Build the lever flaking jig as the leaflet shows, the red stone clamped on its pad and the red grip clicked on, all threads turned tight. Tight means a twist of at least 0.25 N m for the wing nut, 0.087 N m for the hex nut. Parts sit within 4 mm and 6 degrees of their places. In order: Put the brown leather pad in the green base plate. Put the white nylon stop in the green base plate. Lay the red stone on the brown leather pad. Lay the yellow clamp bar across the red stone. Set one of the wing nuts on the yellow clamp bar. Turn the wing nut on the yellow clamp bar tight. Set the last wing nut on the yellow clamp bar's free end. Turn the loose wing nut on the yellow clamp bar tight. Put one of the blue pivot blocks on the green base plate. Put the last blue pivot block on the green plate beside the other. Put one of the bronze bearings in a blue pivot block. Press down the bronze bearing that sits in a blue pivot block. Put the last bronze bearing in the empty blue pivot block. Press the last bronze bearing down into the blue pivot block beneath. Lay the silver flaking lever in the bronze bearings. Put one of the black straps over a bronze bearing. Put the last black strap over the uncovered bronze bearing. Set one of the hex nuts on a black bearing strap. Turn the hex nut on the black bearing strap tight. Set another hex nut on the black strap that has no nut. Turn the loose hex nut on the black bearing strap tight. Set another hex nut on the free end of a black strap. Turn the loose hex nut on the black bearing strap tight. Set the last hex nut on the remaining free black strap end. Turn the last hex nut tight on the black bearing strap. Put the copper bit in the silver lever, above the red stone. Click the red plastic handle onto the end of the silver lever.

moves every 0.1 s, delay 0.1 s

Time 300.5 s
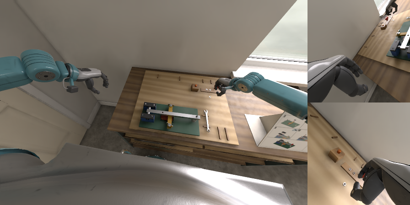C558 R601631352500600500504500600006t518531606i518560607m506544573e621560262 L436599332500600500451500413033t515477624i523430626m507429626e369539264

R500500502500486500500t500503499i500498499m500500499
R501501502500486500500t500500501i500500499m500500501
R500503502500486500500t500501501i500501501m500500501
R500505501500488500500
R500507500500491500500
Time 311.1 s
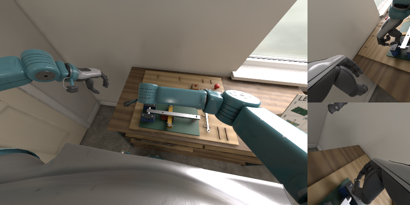C558 R490621331500600500489500599000t518536606i519556607m506544565e565572290 L436599332500600500451500413033t515477624i523430626m507429626e369539264

R524501537499500501500
R529505543
R528507542e510492502
R522514534t500504498i500497499
R516521524
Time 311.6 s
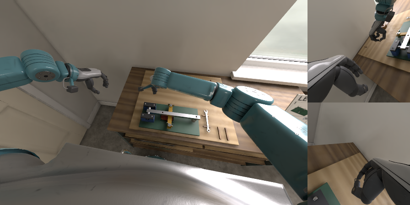C558 R503624351499600499489501599000t518536606i519556607m506544565e570569291 L436599332500600500451500413033t515477624i523430626m507429626e369539264

R508529512t500505497i500496498m500501499
R503531504
R500533500t500503499i500497499
R499532499t500502499
R500526499m500499501
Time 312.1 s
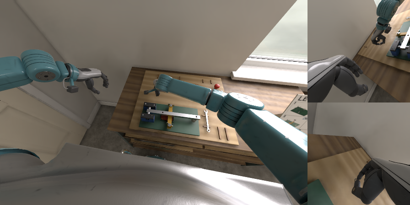C558 R506640355500600499489501599000t518536606i519556608m506545564e566576288 L436599332500600500451500413033t515477624i523430626m507429626e369539264

R500518500m500499502
R500508500t500503499
hold
R500500500
hold
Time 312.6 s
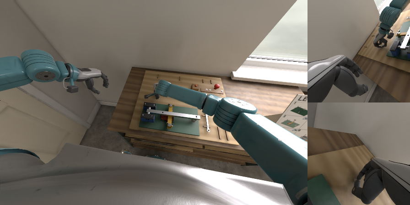C558 R505645354499600500489500599000t518536607i519556608m507544566e565578287 L436599332500600500451500413033t515477624i523430626m507429626e369539264

hold
R500501500
R500503500
R500506501
R500506501
R500506500e498499501
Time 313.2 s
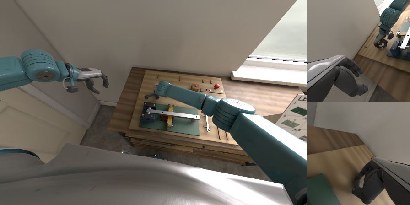C558 R505647355499600500489500599000t518536606i519555608m507544566e564578286 L436599332500600500451500413033t515477624i523430626m507429626e369539264

R500504500
R500500500t500502499i500498499
Rt500502499i500498500
Rm500501499
Ri500498500
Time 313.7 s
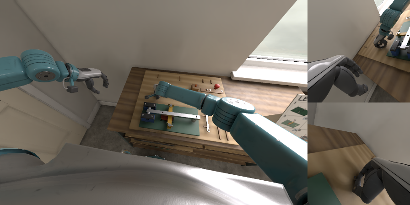C558 R506647355499600500489500599000t518539605i519552607m507544566e564578287 L436599332500600500451500413033t515477624i523430626m507429626e369539264

Rt500502499m500500499
Ri500498499m500500499
hold
R500500499t500501500i500500499m500500501
Rt499496501i499505501m500500502
Rt500492501i499510501m500499507
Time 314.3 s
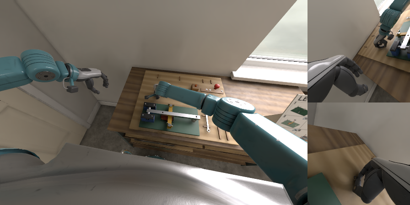C558 R506647355499600500489500599000t518540605i519552606m507545565e564578287 L436599332500600500451500413033t515477624i523430626m507429626e369539264

Rt500492502i499510501m500499505
Rt500494501i499508501
Ri499506501m500500505
hold
hold
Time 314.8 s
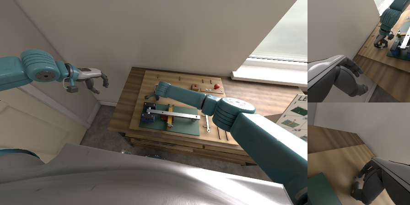C558 R506647355499600500489500599008t518531606i518564607m507543572e564578287 L436599332500600500451500413033t515477624i523430626m507429626e369539264

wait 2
Ri499501501
Ri499500501
hold
R500500500
R500497500
R501492500i500499500
R504483501
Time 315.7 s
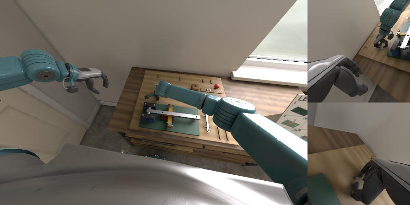C558 R506645355499600500489500599009t518530607i517565608m507544574e565577287 L436599332500600500451500413033t515477624i523430626m507429626e369539264

R507476501
R508476501
R507481501
R504489501
hold
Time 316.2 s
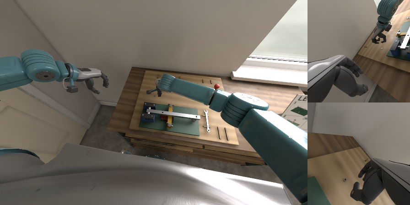C558 R509635355499600500489500599008t518530607i518564608m507544574e571573288 L436599332500600500451500413033t515477624i523430626m507429626e369539264

hold
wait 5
Rt501496506i499505508
Rt500483515i497520516
Rt499470517i497534515
Rt498469511i499533506
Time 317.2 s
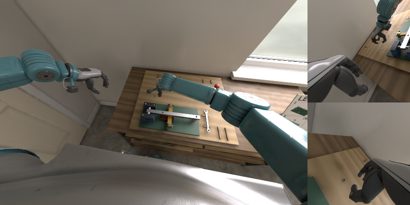C558 R509635355499600500489500599035t518514621i514585624m507544574e571573288 L436599332500600500451500413033t515477624i523430626m507429626e369539264

Rt499474502
Rt498486498i501509498
Rt499493498
Rt499497499
hold
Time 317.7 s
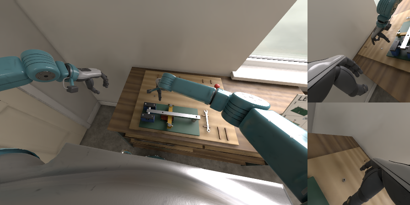C558 R509635355499600500489500599072t515488623i515606623m507544574e571573288 L436599332500600500451500413033t515477624i523430626m507429626e369539264

Rt500503501i500495501
R499499500t500513502i500487502
R499497500500501500500t500517502i500483502
R498496499500503500500i500485501
R497497499500506500500t500510500i500488500
R496498499500508500500t500509500i500489500
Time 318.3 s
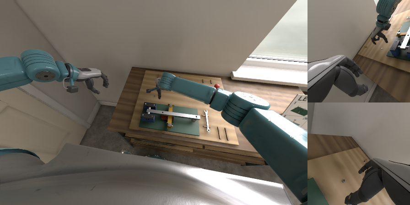C558 R509634355499600500491500600048t515503625i515589626m507544574e570573289 L436599332500600500451500413033t515477624i523430626m507429626e369539264

R495498499500510499500t500511500i500489500
R494498499500512499500t500510500i500495500
R494498499500513500500t500503500i500499500
R493498498500513500500t500501499i500495499m500500499
R493499498501513499500i500498500m499500500
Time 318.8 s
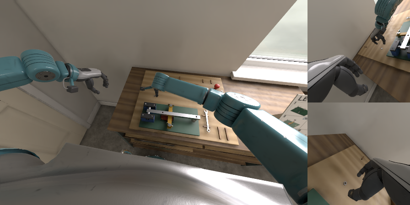C558 R506633354500600499512501599029t515516625i515577626m507544574e562574289 L436599332500600500451500413033t515477624i523430626m507429626e369539264

R493500498501512499500
R494500499500512500500t500506500i500495500m500500499
R495499499500510500500t500503500i500499500m501500500
R496499499500508500500i500501500
R497499499500506500500m500500501
